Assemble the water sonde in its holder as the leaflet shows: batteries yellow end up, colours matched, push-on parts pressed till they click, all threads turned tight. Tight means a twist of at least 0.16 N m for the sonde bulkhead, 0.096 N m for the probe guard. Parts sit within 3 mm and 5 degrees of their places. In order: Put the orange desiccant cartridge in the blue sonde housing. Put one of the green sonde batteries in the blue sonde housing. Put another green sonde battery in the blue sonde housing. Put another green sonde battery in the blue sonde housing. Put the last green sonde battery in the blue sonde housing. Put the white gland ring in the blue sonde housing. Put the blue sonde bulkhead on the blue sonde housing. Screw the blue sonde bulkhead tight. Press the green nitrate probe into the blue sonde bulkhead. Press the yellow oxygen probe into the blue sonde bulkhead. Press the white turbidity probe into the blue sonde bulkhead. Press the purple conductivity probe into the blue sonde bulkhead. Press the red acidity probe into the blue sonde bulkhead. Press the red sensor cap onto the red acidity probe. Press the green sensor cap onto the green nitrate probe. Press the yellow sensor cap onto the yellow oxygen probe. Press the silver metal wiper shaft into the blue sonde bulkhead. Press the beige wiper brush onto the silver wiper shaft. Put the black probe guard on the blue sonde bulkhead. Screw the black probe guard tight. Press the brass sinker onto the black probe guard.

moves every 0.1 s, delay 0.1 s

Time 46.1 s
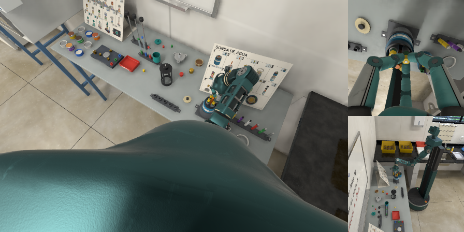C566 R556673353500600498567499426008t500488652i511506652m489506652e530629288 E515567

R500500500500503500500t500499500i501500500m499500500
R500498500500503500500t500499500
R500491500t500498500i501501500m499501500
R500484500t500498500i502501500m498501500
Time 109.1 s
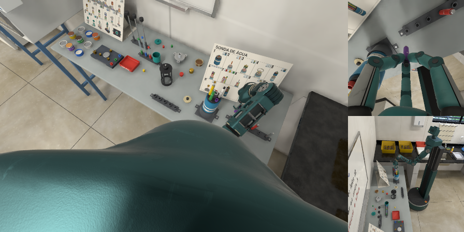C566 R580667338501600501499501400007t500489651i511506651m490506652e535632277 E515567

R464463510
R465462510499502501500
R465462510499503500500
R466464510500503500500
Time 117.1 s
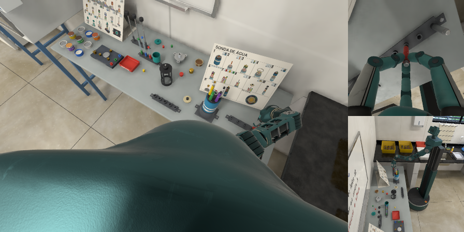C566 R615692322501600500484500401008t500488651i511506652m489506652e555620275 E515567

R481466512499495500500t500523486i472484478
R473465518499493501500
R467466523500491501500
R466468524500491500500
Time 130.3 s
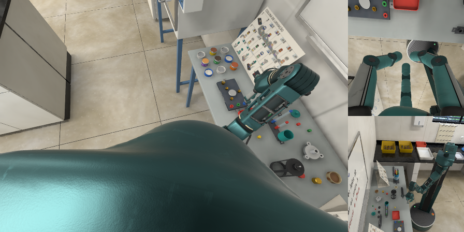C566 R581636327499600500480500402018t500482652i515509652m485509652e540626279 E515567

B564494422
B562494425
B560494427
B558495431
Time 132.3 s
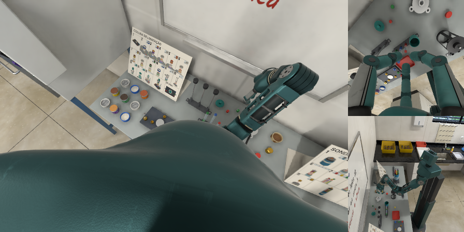C566 R581636328499600500480500402018t500482652i515509652m485509652e542626281 E515567

hold
hold
hold
hold
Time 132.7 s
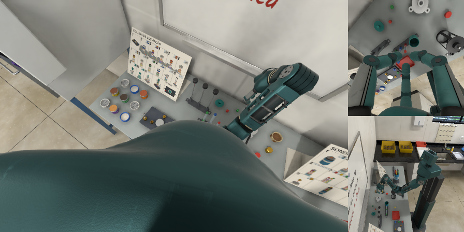C566 R581636328499600500480500402018t500482652i515509652m485509652e542626281 E515567

hold
R500502500
R500509500e500509500
R500517500e500518500
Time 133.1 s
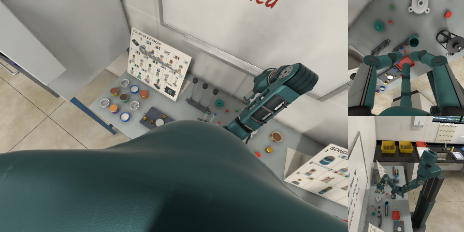C566 R581637328499600500480500402018t500482652i515509652m485509652e542626281 E515567

R500523500e500523500
R500527501e498524498
R500526500e498523498
R500521500e500521500
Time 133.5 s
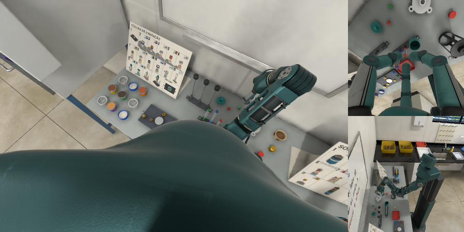C566 R581638328499600500480500402018t500482652i515509652m485509652e542626281 E515567

R500520500e501521500
R500520500e500521500
R500521500e500521500
R500521500e500521500
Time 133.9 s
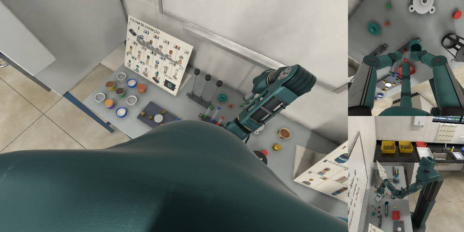C566 R581638328499600500480500402018t500482652i515509652m485509652e542626281 E515567

R500518500e501520501
R500510500e503515503
R500503500
hold
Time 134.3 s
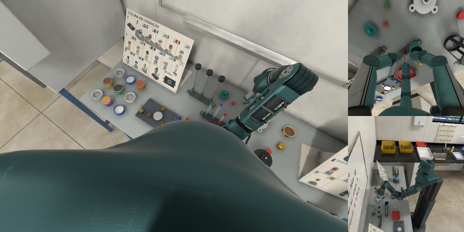C566 R581636328499600500480500402018t500482652i515509652m485509652e542626281 E515567

hold
hold
hold
E494499
E476497
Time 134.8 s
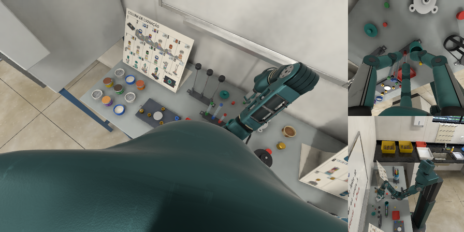C566 R581636328499600500480500402018t500482652i515509652m485509652e542626281 E515567

E446493
E413488
E383484
E361482
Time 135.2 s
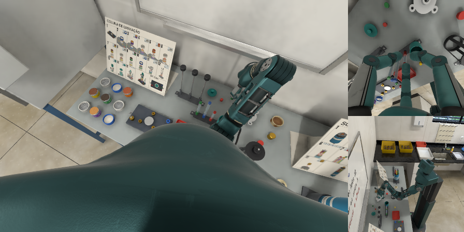C565 R563636341499600500498500400018t500482652i515509652m485509652e534626288 E504565

E350480
E350480
E363482
E386485
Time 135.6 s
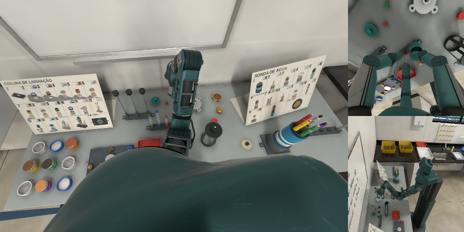C560 R491638357499600500555500417018t500482652i515509652m485509652e497628297 E469561

E418489
hold
hold
hold
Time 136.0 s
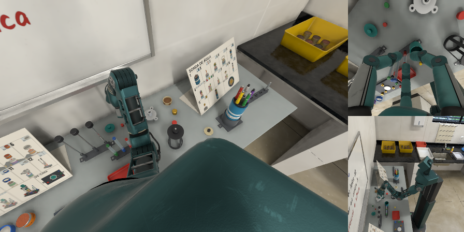C557 R443639343499600499584500446018t500482652i515509652m485509652e472628290 E446557

hold
hold
hold
hold
R494512503t500497500i503502500m497502500
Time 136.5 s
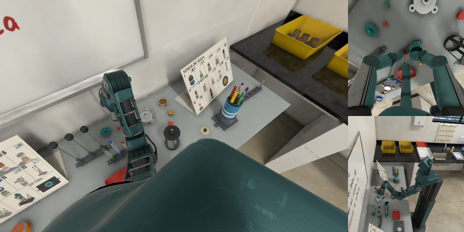C557 R440639342499600499585500448018t500482652i515509652m485509652e471629290 E444557

R486525506500501500500
R480537509i502501500
R476543511501501499500
R474547512501501500500
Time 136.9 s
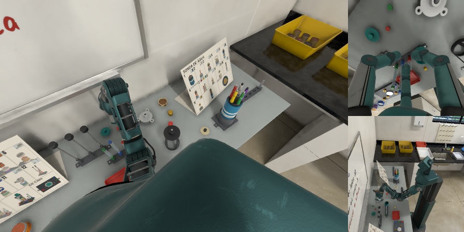C557 R434650345500600499585499447024t500479652i518510652m482510652e469630287 E444557

R474547513501502500500
R475547513
R475545513
R478539511502501501500
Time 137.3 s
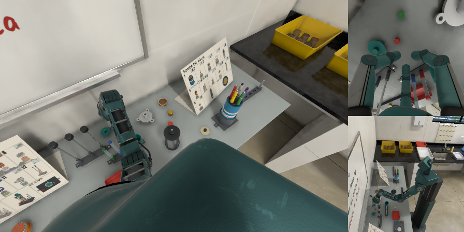C557 R423670350501600499584498445025t500479652i518510652m482510652e466631284 E444557

R483530509
R490516505501501501500
R496505502
R500500500
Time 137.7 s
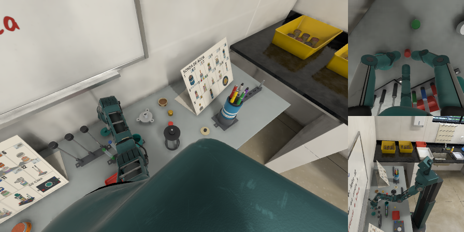C557 R417681353500600499583499444025t500479652i518510652m482510652e463629286 E444557

hold
R500500500
R502505499
R503510498
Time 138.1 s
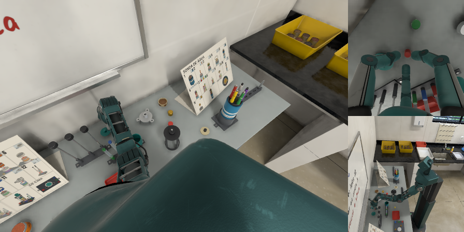C557 R417681353500600500583500444025t500479652i518510652m482510652e463629286 E444557

R503512498
R502512499
R501511499
R501509499
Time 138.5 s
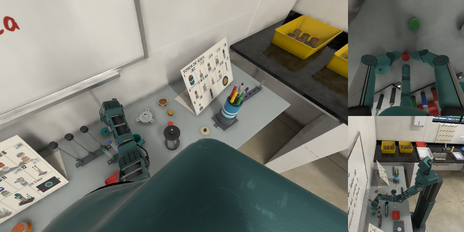C557 R418686352500600500583500444025t500479652i518510652m482510652e464630285 E444557

R500505500
hold
hold
hold
R500500500501499500500t500504500i496498500m504498500
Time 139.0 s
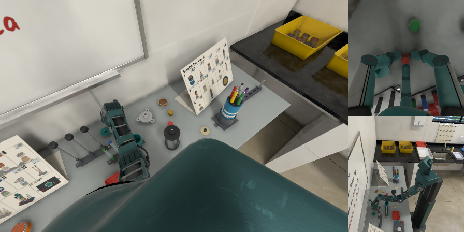C557 R418688352500600500583500444025t500479652i518510652m482510652e464630284 E444557

R500500500501498500500
R500500499500497500500t500504500
R500500500500497500500t500504500i496498500m504498500
R500500500500497500500t500504500i496498500m504498500
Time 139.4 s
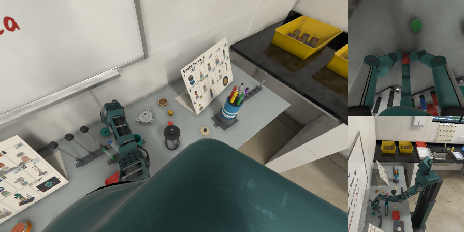C557 R418688352500600501585500447016t500483652i514508652m486508652e464630284 E444557

R501498500t500504500i496498500m504498500
R505487501t500503498i495497497m505497497
R511476502500501500500t500510494i486492491m514492491
R525469503500504500500t500517490i478488485m522488485
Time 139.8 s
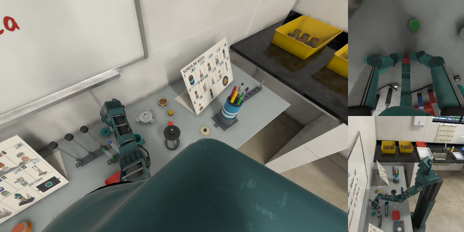C557 R420684353500600501586501449013t500485652i513507653m487507653e465630284 E444557

R539468505499507500500t500518490i478487484m522487484
R548470507499509500500m521488485
R551473507499509500500m521488486
R551476507500510499500
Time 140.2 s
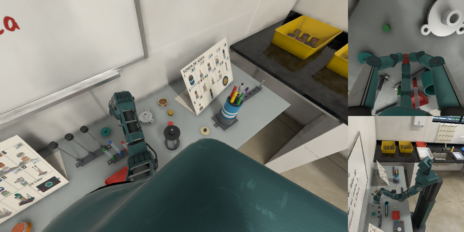C557 R436671355499600501580501440010t500486651i512507651m489506651e471632284 E444557

R551477507500510499500
R552478507499509499500
R553478507499509500500
R553479508500510500500
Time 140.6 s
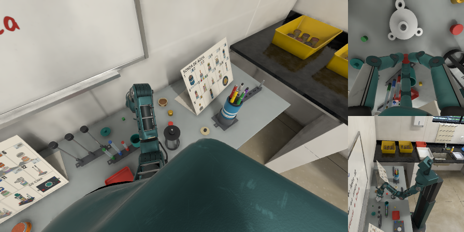C557 R458662358500600501571501430010t500486651i512507651m489506651e480633286 E444557

R553479508500510499500
R553478508499510499500
R552479507499509499500
R552479507500509500500
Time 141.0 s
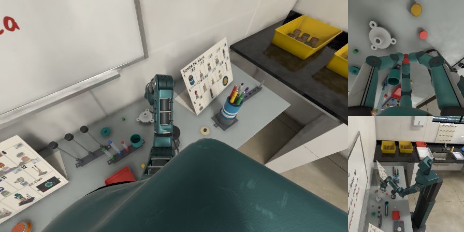C557 R481653361500600500560500420010t500486651i512507651m489506651e488631290 E444557

R553479507500510500500
R553478508500510499500
R552478507500509499500
R552478507500509500500
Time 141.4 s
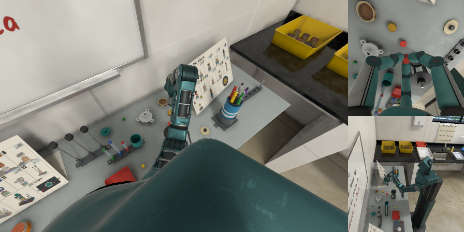C557 R503643364500600501548501412010t500486651i512507651m489506651e499625295 E444557

R552478507500510500500
R552477507500510499500
R552477507500509499500
R551477507500509499500
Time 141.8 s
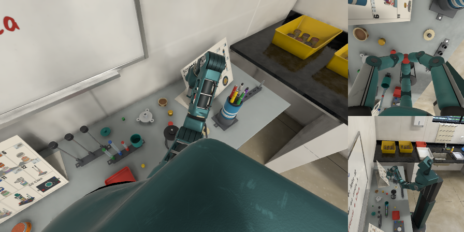C557 R525634367500600500535500406010t500486651i512507651m489506651e511617300 E444557

R551476507500510500500i479486485m520488486
R551476507500510500500i479486485
R552476507500509499500i479486485
R552477507501509499500i479486485m520488487
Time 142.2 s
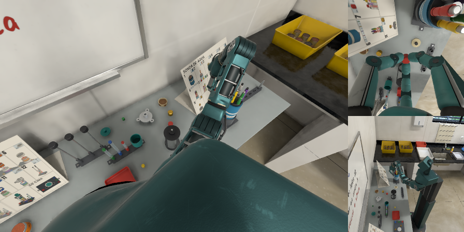C557 R547624370499600500522500402010t500486651i512507651m489506651e523605305 E444557

R550477507501509499500i479486485
R543481506501508500500i479486485
R533485505501506500500i479486485
R518492502500503499500i479486485
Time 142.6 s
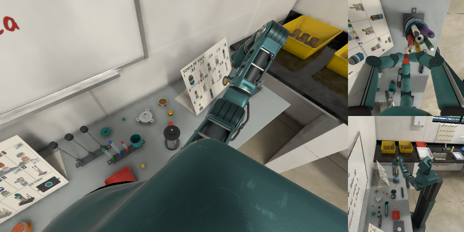C557 R567615373499600500509500400010t500486651i512507651m489506651e534589307 E444557

R506496501500501499500i479486485
Ri479486485
R499500500i479486485
R499502499i479486485
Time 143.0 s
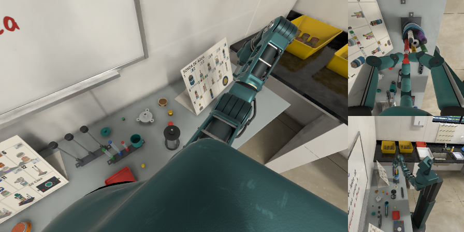C557 R571614373500600500508500400010t500486651i512507651m489506651e537583307 E444557

R499507498501500499500i479486485m520488487
R499513498502500498500i479486485m520488487
R499515498502500498500i479486485m520488487
R499513499i479486485m520488487
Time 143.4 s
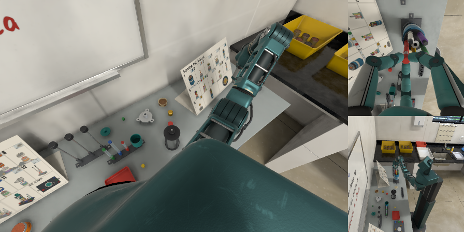C557 R570618373502600502508502400010t500486651i512507651m489507651e536588306 E444557

R500511500i480486485m520487487
R500510500i480486485m520487487
R500507500i480485485m520487486
Ri480485485m519487486
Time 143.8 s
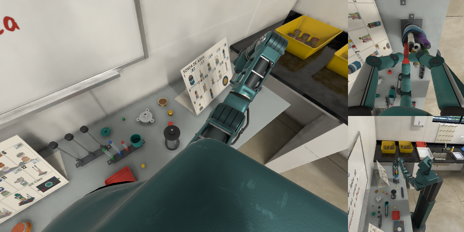C557 R570622373502600503508503400010t500486651i512507651m489506651e535592305 E444557

Rt500518490i480486485m519487486
Ri480485486m519488487
Ri480485485m519488487
R500506500i480485485m519488487
R499509500i480485485m519487487
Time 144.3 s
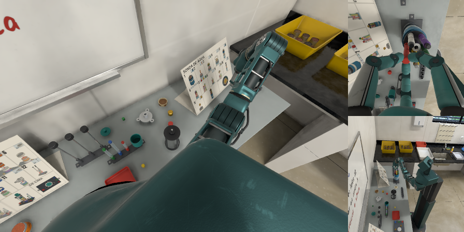C557 R570622373503600503508503400010t500486651i512507651m489506651e535592305 E444557

R499509499i480485485m519487487
Ri480485485m519488487
R500505500i480485485m519488487
R500501500i480485486m519487487
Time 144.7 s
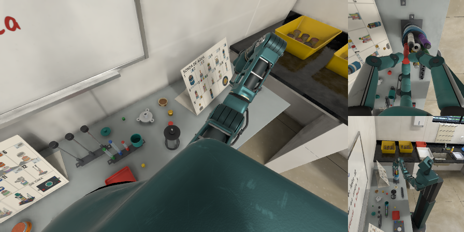C557 R570622373503600503508503400010t500486651i512507651m489506651e535593305 E444557

R500499500i480485486m519487487
R500498500i480485485m519487487
Ri480485485m519487487
Ri480485485m519487487
